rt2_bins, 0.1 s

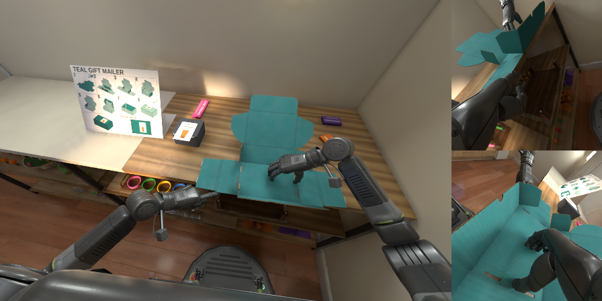R 414 -181 816, 1 1 -100, 8 100 1, 73, tips 16 1 124, 21 88 125, 4 89 125, -12 91 121, -27 92 108. L 302 145 746, 12 -17 -98, -57 79 -21, 0, tips 26 -83 88, 27 -143 97, 5 -40 64, -10 -38 59, -21 -38 54. Base. Head 6 48. Camera 90 9 1367, 63 7 -77, 10 -99 0

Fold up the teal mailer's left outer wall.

0 128 128 128 128 128 128 67 128 128 128 128 128 128 128 128 128 128 128 128 128 128 128 132 128 139 128 128 122 255 128 128 128 128 128 128 128 128 128 128 128 128 128 128 128 128 128 128 128 128
